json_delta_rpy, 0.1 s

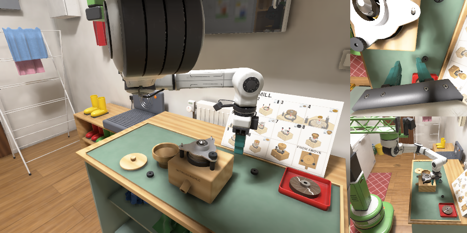R 735 -13 159, 0 0 -100, 97 23 0, 40. Camera 149 -194 516, 73 57 -38, 61 -79 -3

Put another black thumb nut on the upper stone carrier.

{"arm": {"position": {"x": 13.1, "y": -6.2, "z": -8.9}, "rotation": {"roll": 0.0, "pitch": 0.0, "yaw": 12.5}}}
